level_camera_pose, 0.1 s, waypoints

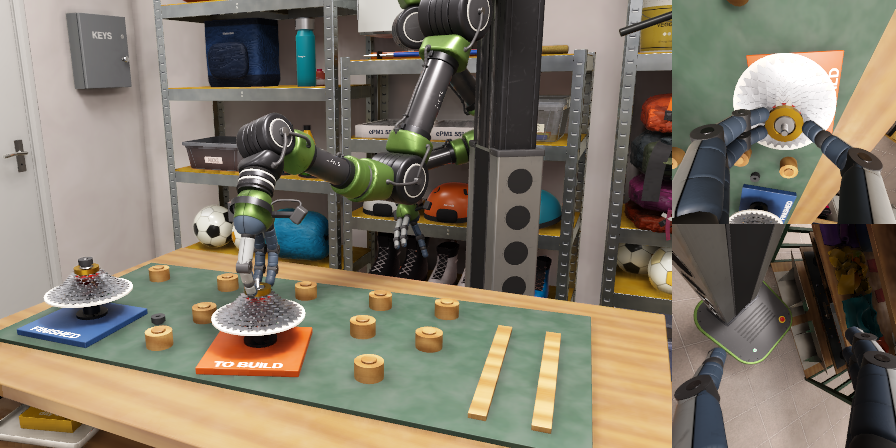R 219 508 1703, 8 82 -56, -58 -42 -70, 126, tips 0 -75 146, 12 74 147, -12 74 147. L -133 328 923, 0 100 1, -23 1 -97, 37, tips 0 29 145, 12 -24 146, -12 -26 147. Base. Camera 1352, 0 24 97, 100 2 0
R555627676508582444442458430126t500500500i500500500m500500500 L467582481500600501477501403037t500500500i500500500m500500500 B500500500

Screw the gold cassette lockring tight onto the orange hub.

L466582481500600500515500401040t500503500i500497500m500498499
